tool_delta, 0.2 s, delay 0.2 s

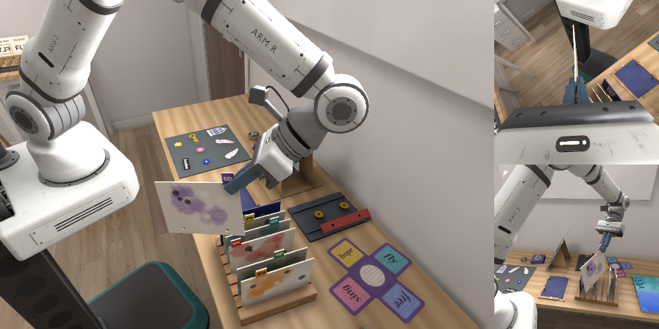R -30 354 386, -71 71 1, 16 14 98, 2. Base. Camera 669, -1 62 78, 100 2 0

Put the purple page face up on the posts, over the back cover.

R527512525471504539498 B500500500
